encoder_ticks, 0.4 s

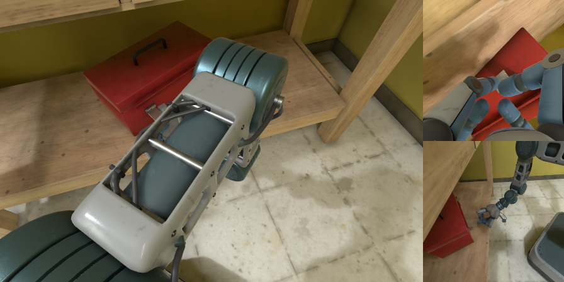R joints -18 21 81 102 -60 -19 -83, 595 310 307, 34 80 -50, 20 46 87, 2, tips 0 0 157, 21 0 124, 0 21 125, -21 0 124. Torso joints 173. Camera 281 -37 893, 47 28 -84, 47 -88 -3
1841,2288,2973,3209,1371,1831,1107,2,0,0,157,21,0,124,0,21,125,-21,0,124,173

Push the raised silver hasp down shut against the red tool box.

1817,2277,3025,3126,1389,1814,1156,2,0,0,157,21,0,125,0,22,125,-21,0,125,173
